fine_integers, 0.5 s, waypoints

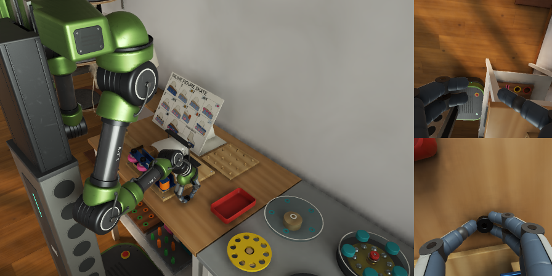R 308 -193 16, 0 0 -100, -98 20 0, 16, tips 0 -17 144, 12 16 146, -12 17 146. L 203 601 82, 0 0 -100, 100 -7 0, 38, tips 0 28 129, 12 -27 131, -12 -27 130. Base. Camera -333 -908 960, 60 57 -56, 71 -71 3
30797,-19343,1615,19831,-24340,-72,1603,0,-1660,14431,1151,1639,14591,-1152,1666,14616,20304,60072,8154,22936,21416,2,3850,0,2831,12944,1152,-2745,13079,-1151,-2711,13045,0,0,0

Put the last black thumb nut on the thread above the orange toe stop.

30263,-18377,11412,20197,-23525,266,129,0,-423,13929,1151,667,14227,-1151,394,14144,20328,60067,8144,22942,21424,1,3851,0,2764,12910,1151,-2699,13066,-1152,-2719,13036,23,4,0
